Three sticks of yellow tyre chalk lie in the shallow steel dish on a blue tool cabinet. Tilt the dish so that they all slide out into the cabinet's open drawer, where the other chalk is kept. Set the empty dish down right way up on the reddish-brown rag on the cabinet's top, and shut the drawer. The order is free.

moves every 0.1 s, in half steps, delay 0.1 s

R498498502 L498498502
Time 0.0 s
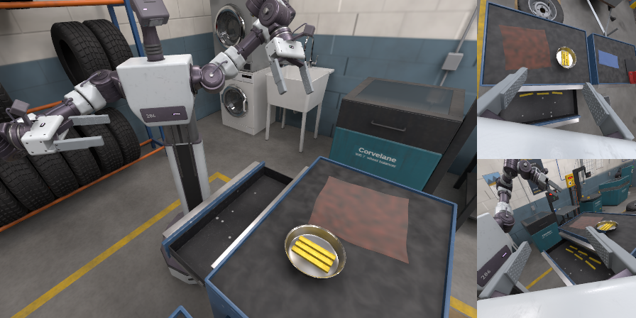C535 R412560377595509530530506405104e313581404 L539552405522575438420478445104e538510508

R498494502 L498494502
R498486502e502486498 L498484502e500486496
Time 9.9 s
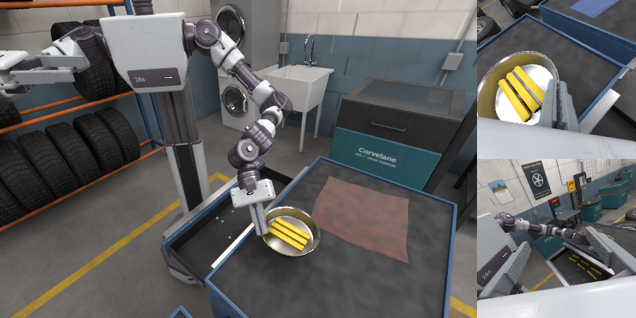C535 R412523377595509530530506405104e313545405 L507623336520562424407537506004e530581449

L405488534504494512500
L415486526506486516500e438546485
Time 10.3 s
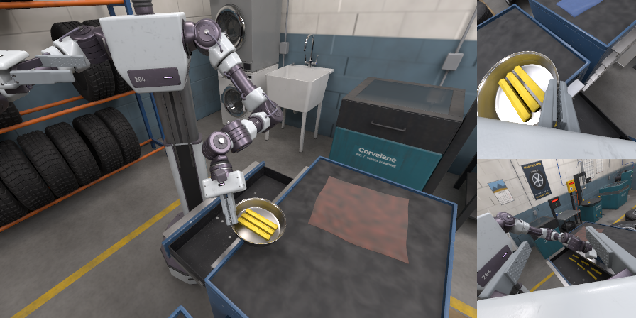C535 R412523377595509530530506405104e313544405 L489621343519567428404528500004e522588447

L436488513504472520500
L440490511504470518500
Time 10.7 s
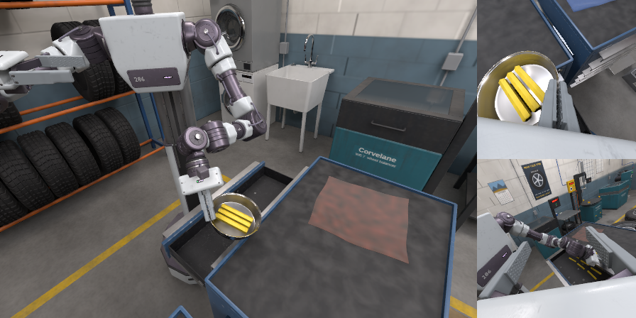C535 R411523377595509530530506405104e313544405 L475619345523573435403513480004e507595442

L450500511500472520500
L452506513498472518500
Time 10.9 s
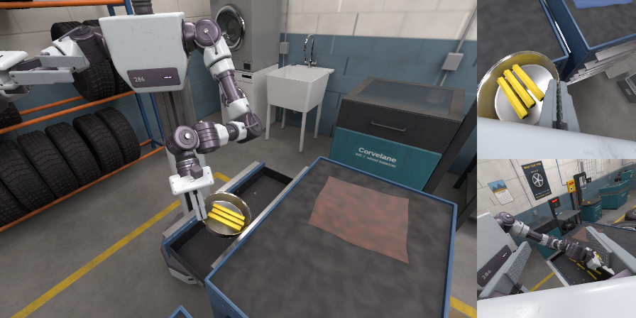C535 R411523376595509530530506405104e313544405 L469619346524575439405506469004e502595439

L456512513498472518500
L462520511498470520500
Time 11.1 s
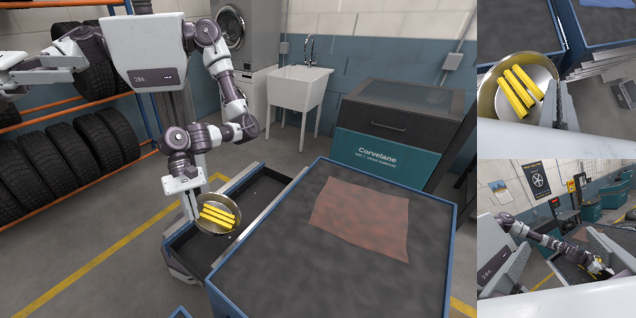C535 R411523377595509530530506405104e313544405 L464621347526576441409499459004e499595437

L466528509496470520500
L478536507496472518500
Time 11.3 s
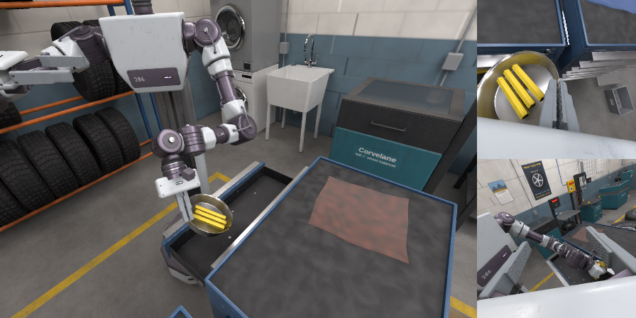C535 R411523377595509530530506405104e312544405 L460624348526578443415491449004e497595435

L486544506494472518500
L496550504492470518500
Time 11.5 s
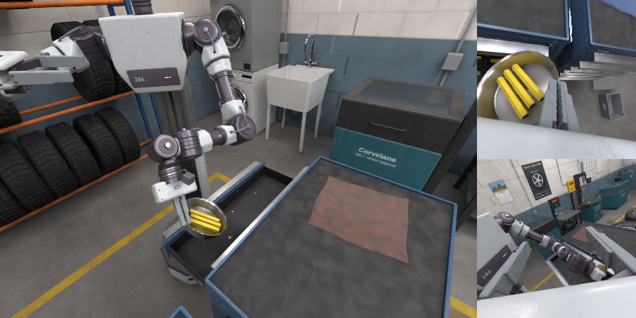C535 R411523376595509530530506405104e312544405 L458628348526579445421484440004e495595434

L504552504492470518500
L510554504492472518500
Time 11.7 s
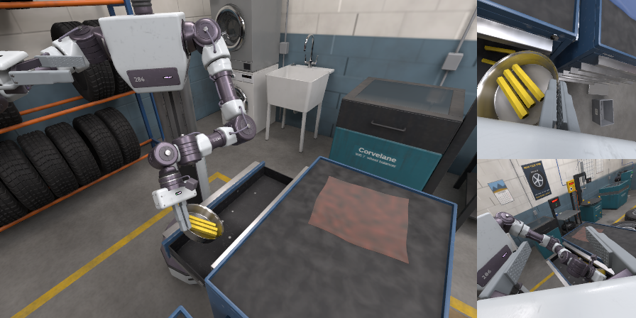C535 R411523376595509530530506405104e312544405 L457634348527579445430477432004e496594433

L514554504490472518500
L518556504490470516500
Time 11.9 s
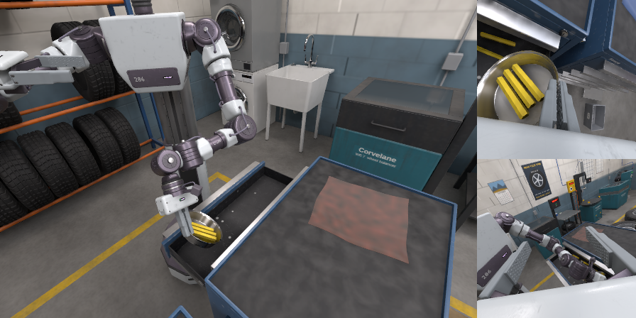C535 R411523376595509530530506405104e312544405 L458641348527579445440470426004e496594434

L520556504488470516500
L520554504488470516500
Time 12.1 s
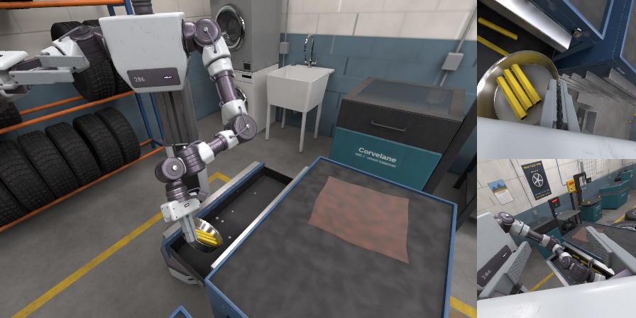C535 R411523377595509530530506405104e312544405 L460647348529579445451463421004e497595434

L520550508486472514500e486514514
L518538512484478516500e495516522
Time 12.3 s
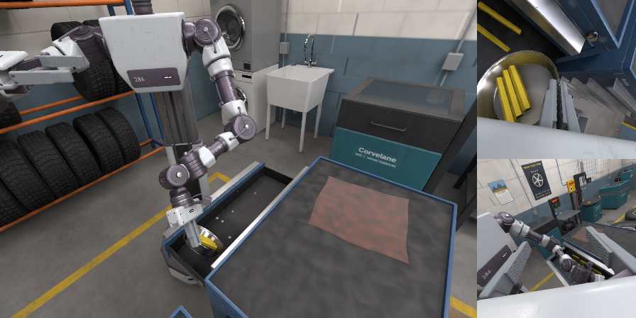C535 R411523376595509530530506405104e312544405 L463653348530578444463456418004e496595435

L518524516482484516500e511512528
L520504520480490518500e529508533
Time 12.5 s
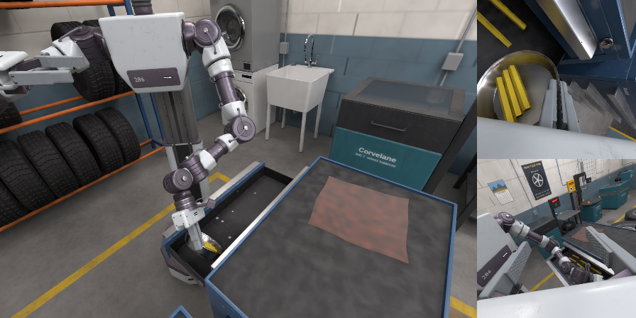C535 R411524376595509530530506405104e312545405 L464657349530576442472449419004e496597437

L519494524478496520500e541506541
L519486524478500520500e545502543
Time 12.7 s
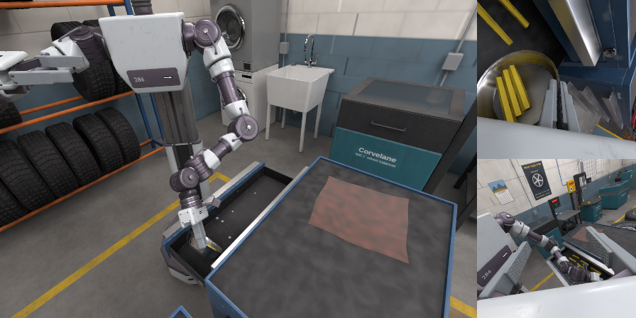C535 R411524376595509530530506405104e312545405 L466658351526573437478441423004e499598441

L521484526476502519500
L519484526476500519500
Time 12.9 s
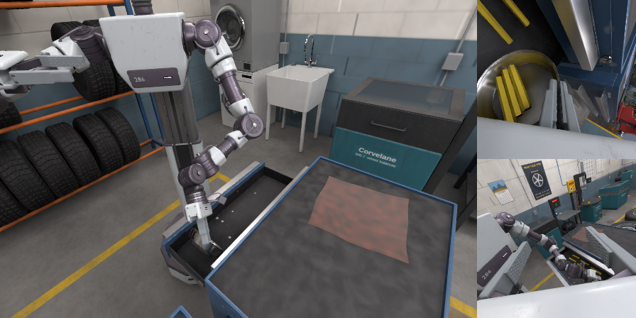C535 R411523377595509530530506405104e313545405 L469656353520569431483433428004e504598446

L519484524476500521500
L516482522476500521500
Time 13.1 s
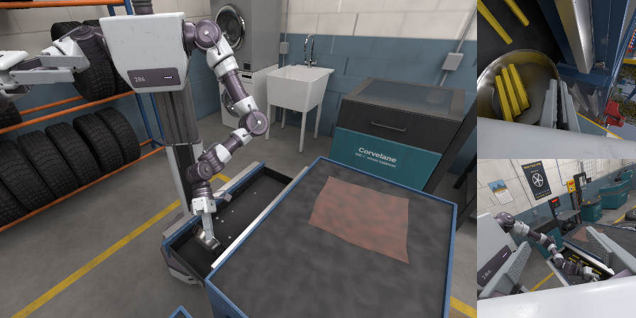C535 R412523377595509530530506405104e313545405 L470655356516564425488426434004e509598450

L517482524476500521500
L515482524476502521500
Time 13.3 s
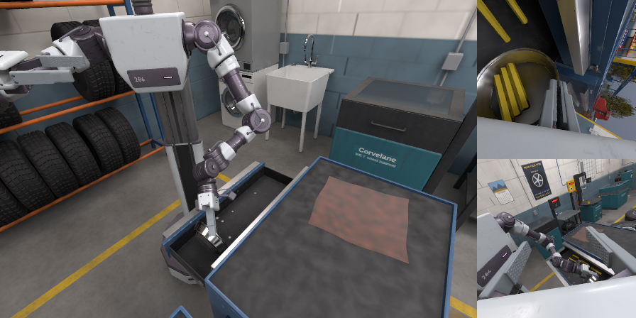C535 R411523377595509530530506405104e313544405 L472653358511558419494419441004e513597455

L516484522476502519500
L516486520476500519500
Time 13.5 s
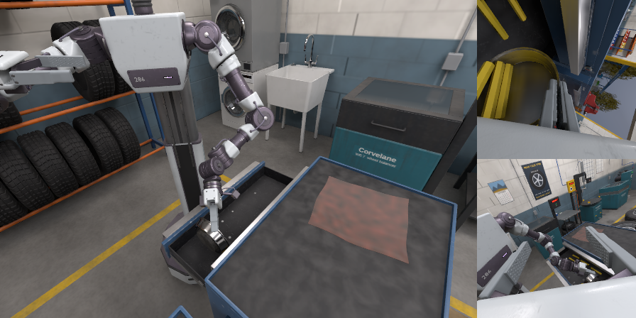C535 R411523377595509530530506405104e313544405 L474652360506552415500414448004e516597460

L514488520478500518500
L510492514484500514500
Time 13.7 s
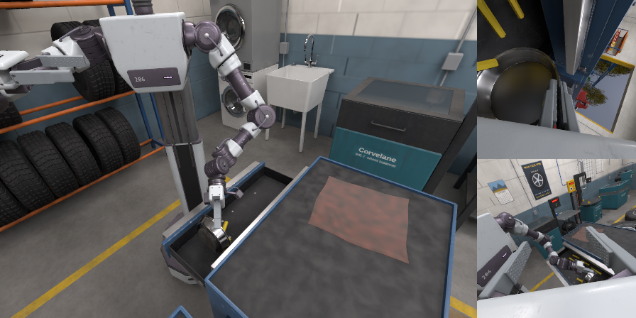C535 R412523377595509530530506405104e313544405 L476651362503544410506410456004e518597464

L506496510490500508500
hold
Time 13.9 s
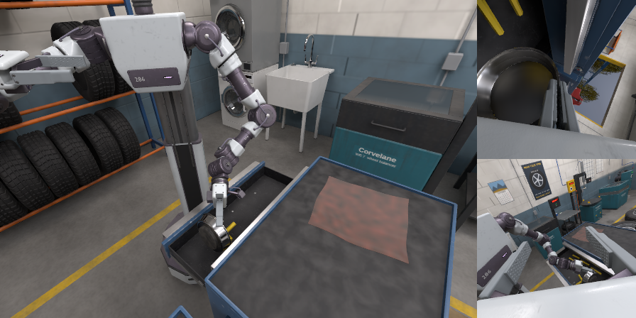C535 R412523377595509530530506405104e313544405 L477650363501540408510409460004e519596466

L500496504498500502500
hold
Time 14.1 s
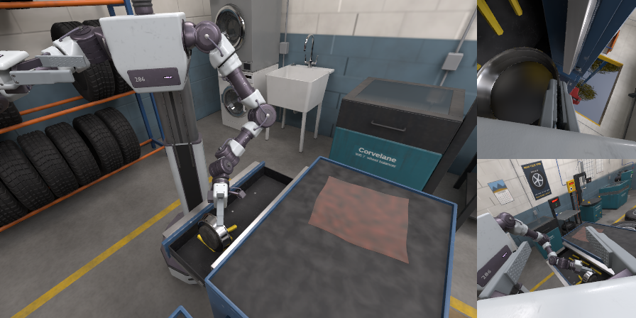C535 R412523377595509530530506405104e313544405 L477650363500539408510408461004e519597467

L500498504500500502500
hold
